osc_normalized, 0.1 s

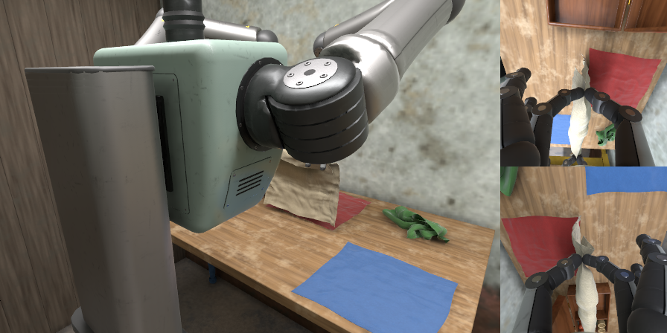R 524 -24 246, 0 0 -100, -100 -1 0, 0, tips 0 -11 144, 23 77 145, 0 5 143, -23 78 145. L 525 202 264, 0 0 -100, 100 1 0, 0, tips 0 10 143, 23 -77 145, 0 -6 144, -23 -77 145. Base. Camera -287 -435 520, 71 63 -32, 66 -75 -2

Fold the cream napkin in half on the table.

[0.000, 0.000, 0.000, 0.000, 0.000, 0.000, 1.00, 0.000, 0.000, 0.000, 0.000, 0.000, 0.000, 0.000, 0.000, 0.000, 0.000, 0.000, 0.000, 0.002, 0.003, 0.001, 0.000, 0.000, 0.000, 1.00, 0.000, 0.000, 0.000, 0.000, 0.000, 0.000, 0.000, 0.000, 0.000, 0.000, 0.000, 0.000, 0.000, 0.000, 0.000]
